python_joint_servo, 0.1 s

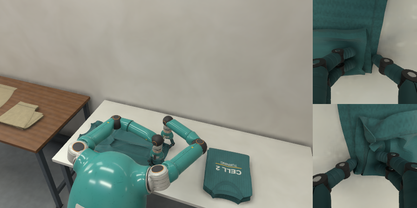R joints 102 54 -71 91 88 -87 -25, 552 -139 20, 0 1 -100, 10 100 1, 29, tips 0 -22 146, 12 24 147, -12 23 146. L joints 115 17 -79 96 -93 87 11, 360 -131 19, 0 1 -100, -5 -100 -1, 26, tips 0 21 146, 12 -22 146, -12 -23 146. Torso joints 387. Base. Camera -655 -458 1319, 76 25 -60, 33 -94 2
right.servo_j([1.773, 0.949, -1.247, 1.588, 1.529, -1.512, -0.443])
right.gripper.move(0.029)
right.move_thumb(0.000, -0.022, 0.146)
right.move_index(0.012, 0.024, 0.147)
right.move_middle(-0.012, 0.023, 0.146)
left.servo_j([1.999, 0.290, -1.371, 1.671, -1.623, 1.514, 0.184])
left.gripper.move(0.026)
left.move_thumb(0.000, 0.021, 0.146)
left.move_index(0.012, -0.022, 0.146)
left.move_middle(-0.012, -0.023, 0.146)
torso.move(0.387)
base.move(0.000, 0.000, 0.000)

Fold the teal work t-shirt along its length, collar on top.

right.servo_j([1.775, 0.943, -1.249, 1.583, 1.526, -1.515, -0.442])
right.gripper.move(0.019)
right.move_thumb(0.000, -0.016, 0.146)
right.move_index(0.012, 0.019, 0.147)
right.move_middle(-0.012, 0.018, 0.146)
left.servo_j([1.992, 0.295, -1.373, 1.674, -1.628, 1.506, 0.181])
left.gripper.move(0.018)
left.move_thumb(0.000, 0.016, 0.146)
left.move_index(0.012, -0.018, 0.147)
left.move_middle(-0.012, -0.019, 0.147)
